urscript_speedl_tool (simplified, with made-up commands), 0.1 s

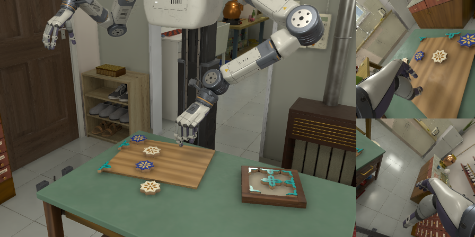R -468 303 1499, 0 100 0, -54 0 -84, 96, tips 15 -12 123, 21 106 124, 4 106 125, -13 107 122, -28 104 102. L 33 550 1113, -1 100 1, 81 0 59, 15, tips 15 -25 124, 15 -69 126, 7 -43 74, -10 -40 66, -21 -39 59. Base. Camera 631, 0 39 92, 100 -1 0

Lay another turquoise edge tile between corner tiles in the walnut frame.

right: speedl(in_tool([0.000, 0.000, 0.000, 0.00, 0.00, 0.00]), a=5)
right: rq_move(0)
right: set_thumb([0.000, 0.000, 0.000])
right: set_index([0.000, 0.000, 0.000])
right: set_middle([0.000, 0.000, 0.000])
right: set_ring([0.000, 0.000, 0.000])
right: set_little([0.000, 0.000, 0.000])
left: speedl(in_tool([0.222, -0.108, 0.011, -0.03, -0.02, -0.63]), a=5)
left: rq_move(214)
left: set_thumb([0.000, 0.000, 0.000])
left: set_index([0.000, 0.000, 0.000])
left: set_middle([0.000, 0.000, 0.000])
left: set_ring([0.000, 0.000, 0.000])
left: set_little([0.000, 0.000, 0.000])
set_base([0.000, 0.000, 0.00])
